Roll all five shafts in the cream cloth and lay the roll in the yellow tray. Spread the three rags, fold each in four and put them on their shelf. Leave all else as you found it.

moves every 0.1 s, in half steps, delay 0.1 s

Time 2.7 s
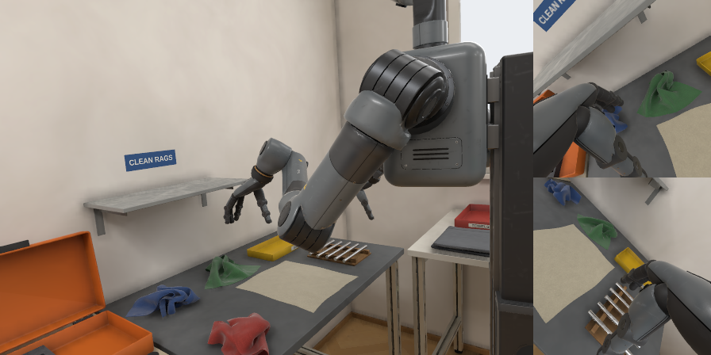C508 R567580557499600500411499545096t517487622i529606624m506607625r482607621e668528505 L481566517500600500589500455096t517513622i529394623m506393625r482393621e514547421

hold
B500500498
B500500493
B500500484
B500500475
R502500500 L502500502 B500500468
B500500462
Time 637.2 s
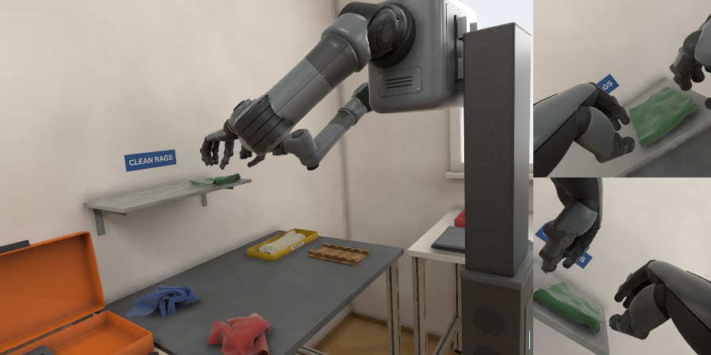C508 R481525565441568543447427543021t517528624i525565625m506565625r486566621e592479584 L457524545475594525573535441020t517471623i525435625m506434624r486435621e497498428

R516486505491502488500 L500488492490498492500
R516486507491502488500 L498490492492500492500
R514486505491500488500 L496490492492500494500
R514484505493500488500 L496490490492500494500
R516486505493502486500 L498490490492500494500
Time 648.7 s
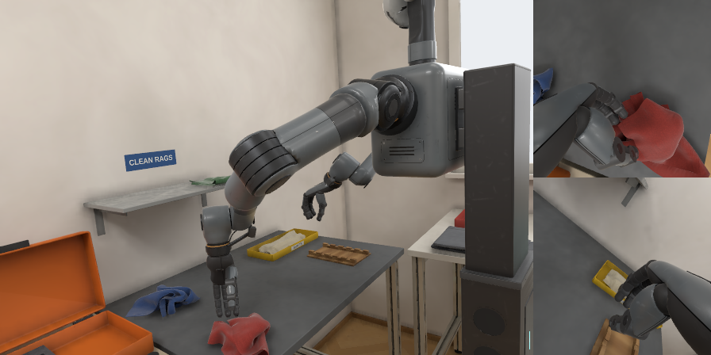C508 R535581567492599507422490562022t517527624i525566625m506566625r486566621e630506597 L468610465511576436513435425047t517485623i526422625m506422624r485422621e497516405

L500518500
L500516498
L502510492
L503506486
L502502490
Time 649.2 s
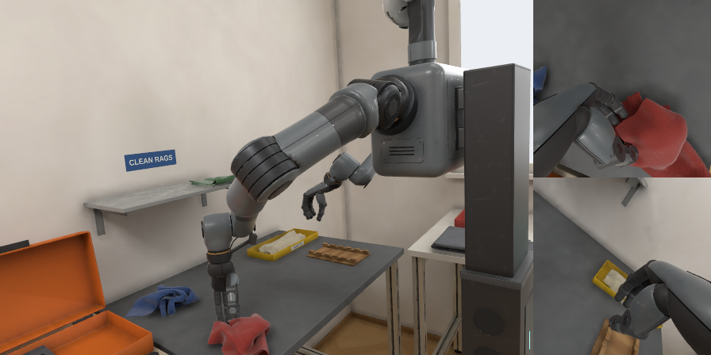C508 R535581568492599506422490562022t517527624i525566625m506566625r486566621e630506597 L468614464511576436513435425047t517485623i526422625m506422624r485422621e497518405

hold
L500498500
hold
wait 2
Lt500495500i500505500m500505500r500505500
hold
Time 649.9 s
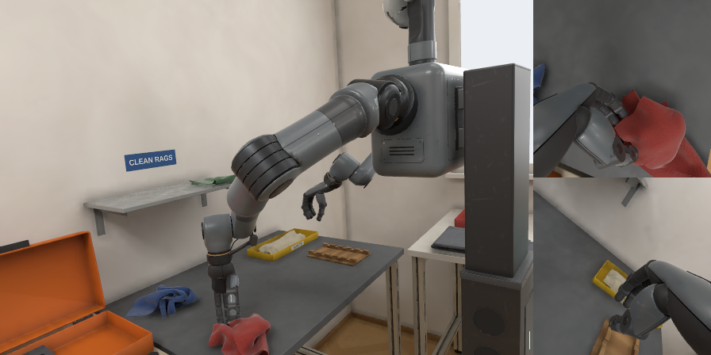C508 R535581567492599507422490562022t517527624i525566625m506566625r486566621e630506597 L468614463511576436513436425044t517484623i526423625m506423624r485423621e497517405

Lt500495500i499506500m500505500r500505500
L500500500t500496500i499506500m500505500r500505500
Lt500497500i499506500m500505500r500505500
Lt500497500i499506500m500505500r500505500
Lt500497500i499506500m500505500r500505500
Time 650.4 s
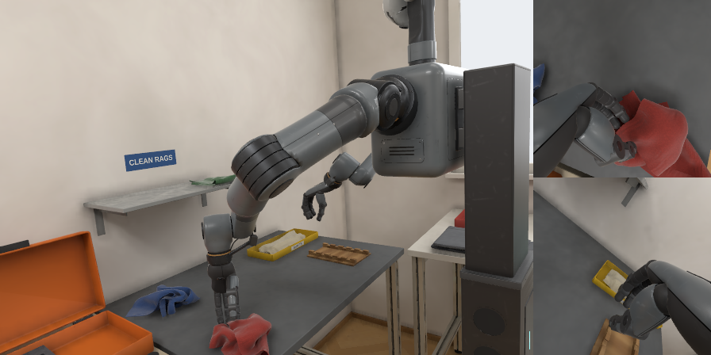C508 R535581567492599507422490562022t517527624i525566625m506566625r486566621e630506597 L468614463511576436513436425029t517478623i525433625m506432624r485431621e497517405

Lt500496500i499506500m500505500r500506500
Lt500496500i499506500m500505500r500506500
Lt500496500i499506500m500505500r501506500
Lt500496500i499506499m500505500r501506500
Lt500496500i499507499m500505500r501506500
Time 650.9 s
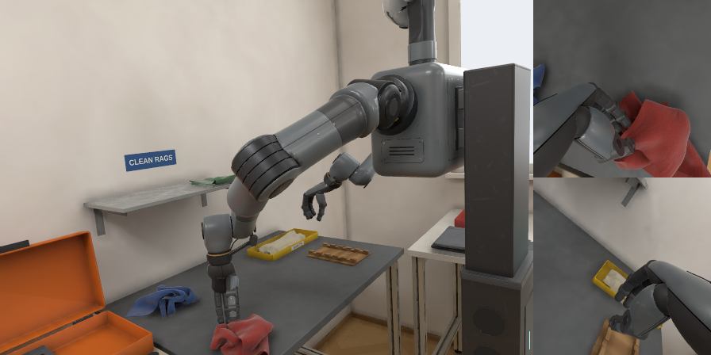C508 R535581567492599507422490562022t517527624i525566625m506566625r486566621e630506597 L468614463511576436513436425013t517471623i524443625m506440625r486441621e497517405

Lt500496500i499506500m500505500r501506500
Lt500496500m500505500r501506500
Lt500495500i500505500m500505500r501506499
Lt500495500i500505499m500505500r501506499
Lt500495500m500505500
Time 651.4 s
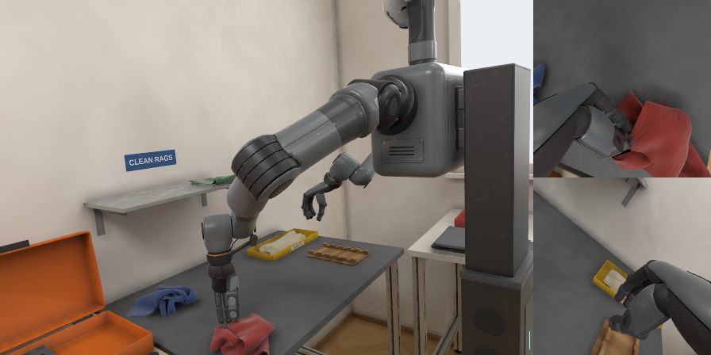C508 R535581567492599507422490562022t517527624i525566625m506566625r486566621e630506597 L468614463511576436513436425000t517465624i524451625m506448625r487451621e497517405

Lt500495500m500506500
Lt500495500
Lt500494500
Lt500493499
Lt500492499
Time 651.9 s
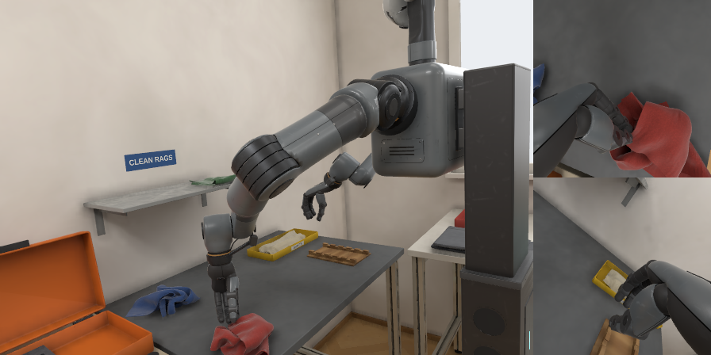C508 R535581567492599507422490562022t517527624i525566625m506566625r486566621e630506597 L468614463511576436513436425000t517461624i524450625m506452625r487452621e497517405

Lt501491498i500504499m500502499
Lt502481493i499511496m500506497
Lt504470486i499518492m500509495
Lt505468484i498520491m500510494
hold
hold
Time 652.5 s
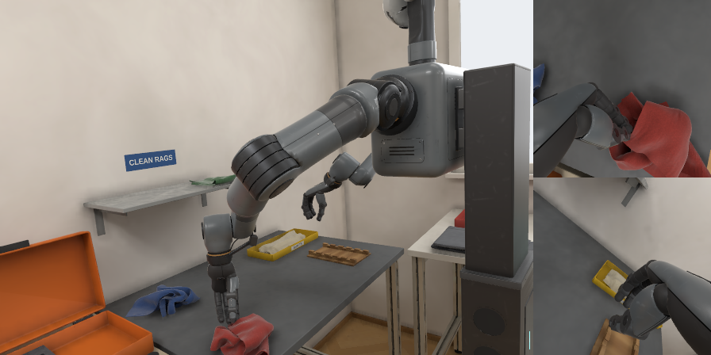C508 R535581567492599507422490562022t517527624i525566625m506566625r486566621e630506597 L468614463511576436513436425000t515457624i524451624m506452625r487452621e497517405

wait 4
L500498502496500500500t505474487i499514494m500506496r500498501
L500496504494500498500t502495496i500499499m500492499r499491501
L500496504492500498500t501518500i502478502m500480500r498475501
L500496504492500500500t501527501i503472500m500476501r498473500
L498496506492500500500m500483500
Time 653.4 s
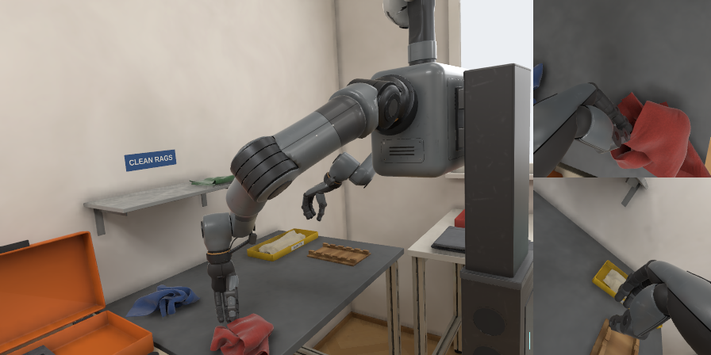C508 R535581568492599507422490562022t517527624i525566625m506566625r486566621e630506597 L468613463512573433512432428009t516465623i525440627m506439625r486435622e496519407

L498496506492500498500m500488499
L500496504492500498500
L500496504492500500500
L500496504492500500500
L500496506494500500500
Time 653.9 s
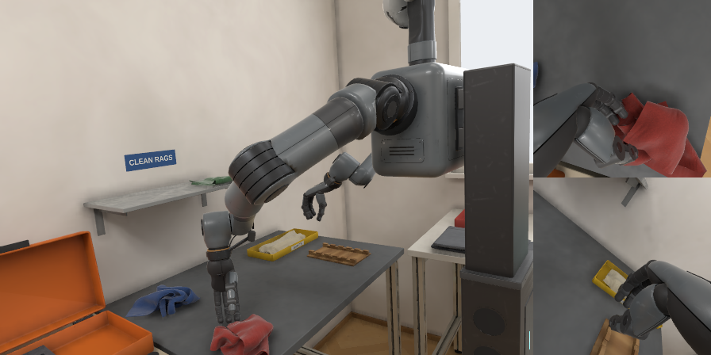C508 R535581568492599507422490562022t517527624i525566625m506566625r486566621e630506597 L468612465513568428512427433046t516484624i526422625m506422624r485422621e495521411

L500496506494500500500
L500496504492500498500
L498496504492500498500
L500498504494500500500
L502498502496500500500
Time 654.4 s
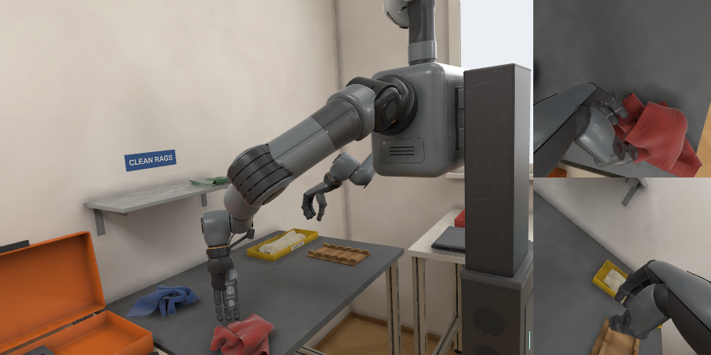C508 R535581568492599507422490562022t517527624i525566625m506566625r486566621e630506597 L468611466514563423511422438046t516484624i526422625m506422624r485422621e494522414

L500498500
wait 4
L498500500
hold
hold
hold
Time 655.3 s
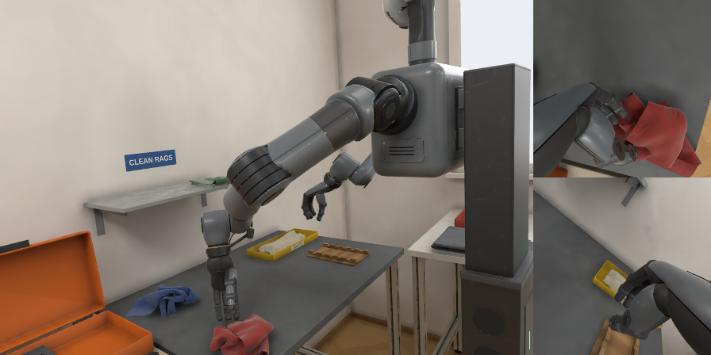C508 R535581567492599507422490562022t517527624i525566625m506566625r486566621e630506597 L467611466514562423511421439046t516484624i526422625m506422624r485422621e494522415

L502498498506498500500t500495499i500505500m500505500r500505500
L502496496512494503500t501491499i500504500m500502500
L502494492516492503500t500497500i500502500r500502500
L502492490516492503500t500498500i500502500m500501500r500501500
L504492492518492505500t501491498i499507499m500504499
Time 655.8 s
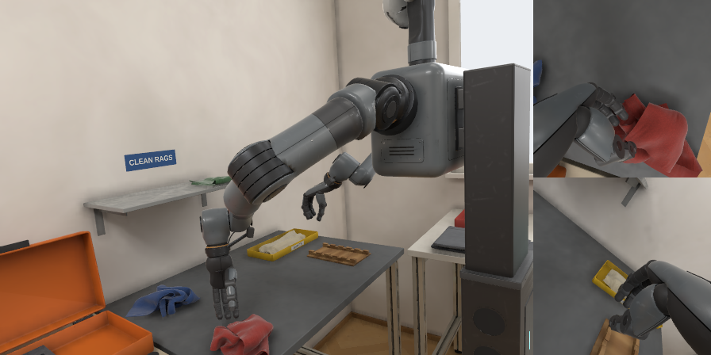C508 R535581567492599506422490562022t517527624i525566625m506566625r486566621e630506597 L468610465516570430515428432037t517479624i526426625m506425624r485426621e495519409

L504492494518492505500t500499500i500501500m500501500
L502492492518492505500t500503500m500501500
L502492492518492505500m500500501
L504492492518492505500
L504492492518492505500
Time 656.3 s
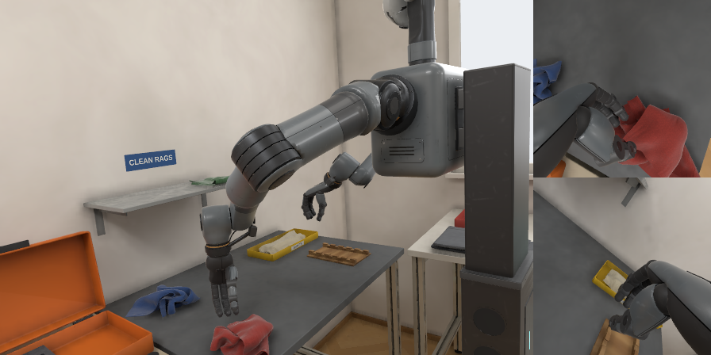C508 R535581568492599506422490562022t517527624i525566625m506566625r486566621e630506597 L469608463517582445524442422035t517479623i526427625m506427625r485427621e499512400

L504494492518492505500
L504494490518492505500
L504494490516492505500
L502494492516492507500
L502496492518492507500
